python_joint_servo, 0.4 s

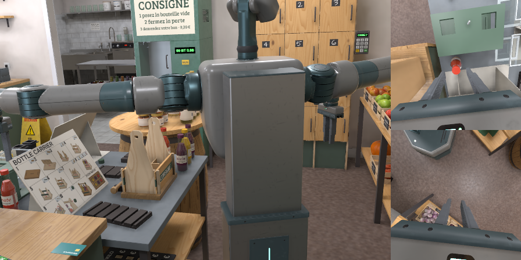R joints 106 75 -123 111 -93 72 -66, 491 -489 155, 0 0 -100, 98 20 0, 30. L joints 71 90 -74 51 -88 88 31, 352 902 224, 0 0 -100, 94 -35 0, 66. Torso joints 745. Base. Camera -1143 300 724, 96 -10 -28, -12 -99 -5
right.servo_j([1.842, 1.307, -2.144, 1.931, -1.619, 1.254, -1.158])
right.gripper.move(0.030)
left.servo_j([1.238, 1.562, -1.289, 0.892, -1.538, 1.530, 0.539])
left.gripper.move(0.066)
torso.move(0.745)
base.move(0.000, 0.000, 0.000)

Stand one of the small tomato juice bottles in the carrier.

left.servo_j([1.220, 1.569, -1.303, 0.910, -1.520, 1.498, 0.559])
